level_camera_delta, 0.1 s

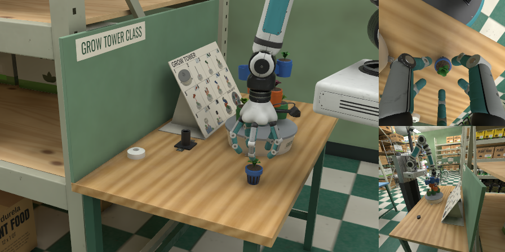R 199 548 1215, 0 100 0, -82 0 -57, 76, tips 0 -46 147, 43 -14 147, 27 37 147, -27 37 147, -43 -14 147. Base. Camera 655, 1 37 93, 100 -2 0

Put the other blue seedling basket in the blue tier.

R499518497500500500491t500505500i495502500m497496500r503496500l505502500 B500500500
